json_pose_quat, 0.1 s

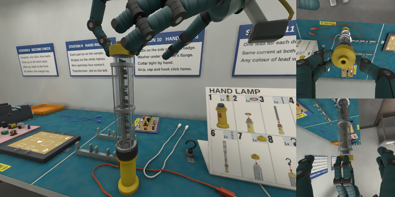R 397 -16 335, 40 77 -50, -89 46 0, 126, tips 0 -76 145, 12 74 147, -12 74 147. L 435 54 342, 10 -4 -99, 25 97 -1, 40, tips 0 26 145, 12 -32 146, -12 -30 146. Base. Camera 201 -1 284, 98 -1 -20, -1 -100 0
{"right": {"position": [0.397, -0.016, 0.335], "rotation": [0.426, -0.449, 0.742, 0.260], "gripper": 0.126, "thumb": [0.000, -0.076, 0.145], "index": [0.012, 0.074, 0.147], "middle": [-0.012, 0.074, 0.147]}, "left": {"position": [0.435, 0.054, 0.342], "rotation": [0.054, 0.124, 0.991, -0.012], "gripper": 0.040, "thumb": [0.000, 0.026, 0.145], "index": [0.012, -0.032, 0.146], "middle": [-0.012, -0.030, 0.146]}, "base": [0.000, 0.000, 0.000]}

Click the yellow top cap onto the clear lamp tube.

{"right": {"position": [0.397, -0.015, 0.335], "thumb": [0.000, -0.075, 0.146], "index": [0.012, 0.073, 0.147]}, "left": {"position": [0.435, 0.054, 0.338], "gripper": 0.025, "thumb": [0.000, 0.002, 0.136], "index": [0.012, -0.015, 0.142], "middle": [-0.012, -0.004, 0.138]}}
